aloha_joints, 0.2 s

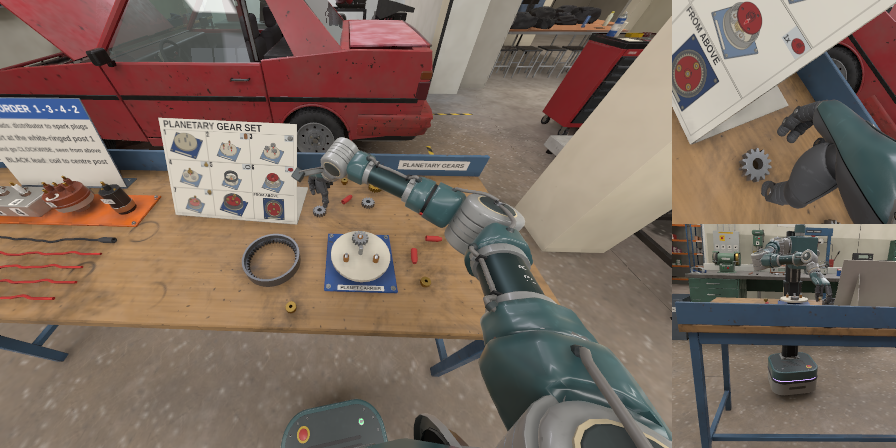R joints 72 30 -73 80 54 -63 33, 682 -55 908, 0 0 -100, 95 30 0, 57, tips 15 11 125, 24 83 125, 7 83 125, -10 40 66, -21 39 60. Torso joints 671. Base. Head -9 48. Camera 132 -16 1390, 66 -11 -74, -16 -99 0
[1.258, 0.526, -1.272, 1.397, 0.939, -1.095, 0.584, 0.60, 0.015, 0.011, 0.125, 0.024, 0.083, 0.125, 0.007, 0.083, 0.125, -0.010, 0.040, 0.066, -0.021, 0.039, 0.060, 0.671, 0.000, 0.000, 0.000, -0.165, 0.837]

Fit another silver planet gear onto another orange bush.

[1.237, 0.523, -1.276, 1.393, 0.921, -1.076, 0.590, 0.59, 0.015, 0.011, 0.125, 0.024, 0.082, 0.125, 0.007, 0.082, 0.126, -0.010, 0.040, 0.066, -0.021, 0.039, 0.059, 0.671, 0.000, 0.000, 0.000, -0.165, 0.837]
